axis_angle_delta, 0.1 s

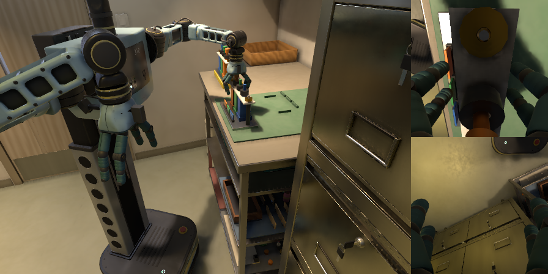R 300 -332 1093, 0 0 -100, 0 100 0, 112, tips 19 -66 131, 19 66 131, -19 66 131, -19 -66 131. L 371 403 968, 1 0 -100, 90 44 1, 68, tips 18 42 131, 19 -42 131, -19 -42 131, -19 42 131. Base. Camera 605 -694 1402, -29 80 -52, 95 31 -6

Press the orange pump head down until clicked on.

right position: 0.1 0.1 0.0; rotation: -0.67 0.74 -0.03 0.1
left position: -0.1 0.0 -0.9; rotation: 0.16 0.98 -0.07 0.4; gripper: 6.5; thumb: 0.0 -0.6 0.0; index: 0.0 0.6 0.0; middle: 0.0 0.6 0.0; ring: 0.0 -0.6 0.0
base: 0.0 0.0 0.0
